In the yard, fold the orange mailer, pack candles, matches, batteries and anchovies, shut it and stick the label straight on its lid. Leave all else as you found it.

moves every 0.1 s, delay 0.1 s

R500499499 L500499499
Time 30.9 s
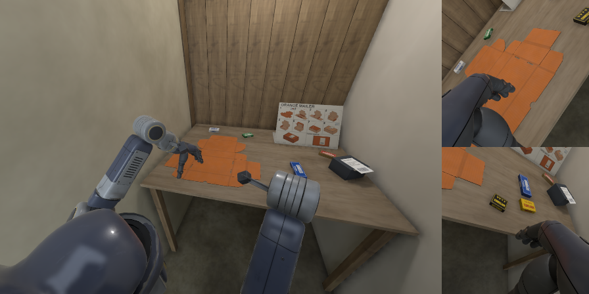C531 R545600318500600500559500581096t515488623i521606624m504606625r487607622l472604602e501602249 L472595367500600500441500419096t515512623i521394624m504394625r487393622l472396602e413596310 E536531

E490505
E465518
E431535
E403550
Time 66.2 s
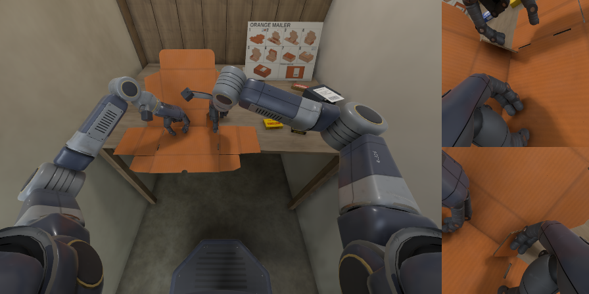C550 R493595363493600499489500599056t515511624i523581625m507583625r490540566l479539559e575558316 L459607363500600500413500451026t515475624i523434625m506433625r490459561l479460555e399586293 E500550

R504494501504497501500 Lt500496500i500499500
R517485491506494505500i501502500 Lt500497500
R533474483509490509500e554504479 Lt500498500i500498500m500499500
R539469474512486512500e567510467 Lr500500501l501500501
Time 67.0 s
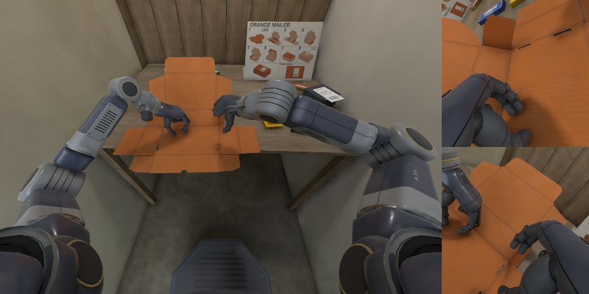C550 R500583343469592524460465585057t515511624i524583625m507583625r490540566l479539559e602569302 L459607363499600500413499451027t515476624i523434625m506433625r490459563l479460557e398586293 E500550

R477511451514484509500e502536487 Lt501495500m500501500r500500499l501500499
R479513459511487508500 Lr500499498l501500498
R480516469507491506500 Lt501494499i500501500
R481520478504494504500 Lr500499498l500499498
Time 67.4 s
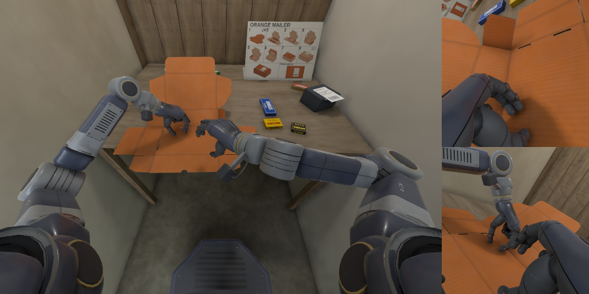C550 R488588322452581534450443565057t515511624i524583625m507583625r490540566l479539559e601585297 L459606363499600500413499451026t515475624i523433625m506433625r490459561l479460556e398585293 E500550

R482530487 Lt500495500i500500501
R483540492e487535488 Lt500496500
R485542495e489532485
R487537498e491525485 Lt500497500m500499500
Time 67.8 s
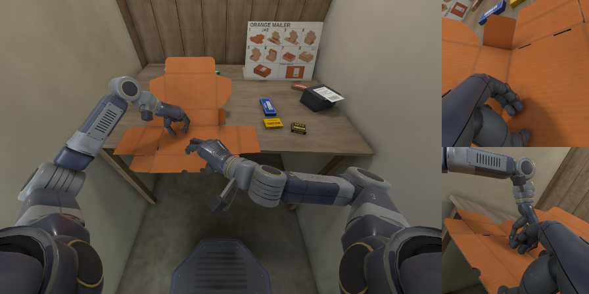C550 R481601318450580533449441563057t515511624i524583625m507583625r490540566l479539559e596600292 L459606363500600500413500451026t515475624i523434625m506434625r490459560l478459554e399586293 E500550

R490523510e494511495 Li501498500r500500501l501501501
R492507520e496497507 Lt500498500r500501502l501501502
R496492518 Lm500499500
R499482511 Lr500500502l500500502
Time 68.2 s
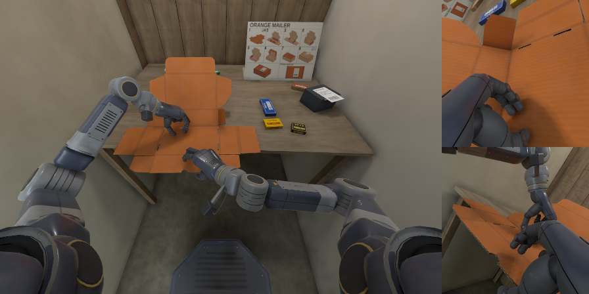C550 R477609323450580533449441563057t515511624i524583625m507583625r490540566l479539559e593601293 L459607363500600500413500451027t515475624i524434625m506433625r490459562l479460556e399585293 E500550

R500474507 Lt500499500
R501469508501501500500e497477519 Lt500499500
R501468514502504500500t498506500e494478519 Lt500498500
R501470519503508500500t498507500e488484517 Lt500496500i500500501m500501500l500500499
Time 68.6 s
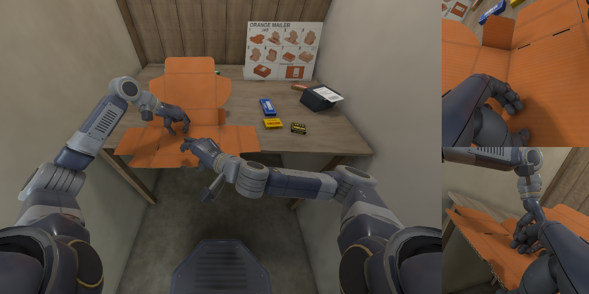C550 R477598326450580535449441563062t516506624i524583625m507583625r490540566l479539559e591593300 L459606363500600500413500451027t515475624i524433625m506432625r490459563l478460557e399585293 E500550

R501476524504512500500t498508501e483491515 Lt501495500i500501500m500502500r500500498
R501483527505515501500t499509501e479497513 Lr500500497l500500498
R502492530505517502500t499511500e478505509 Ll501500498
R503500531505519502500t499512500e477510505 Lt501497500i500499500m500499500
